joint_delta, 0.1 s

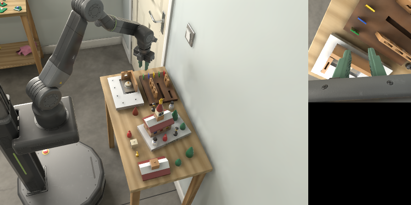R joints -27 47 76 0 56 -11, 588 197 140, 2 0 -100, 62 -78 1, 30. Torso joints 471. Base. Camera 210 -938 1273, 24 59 -77, 95 -30 7

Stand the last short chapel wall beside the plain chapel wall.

R536549435491507234500 B500500500
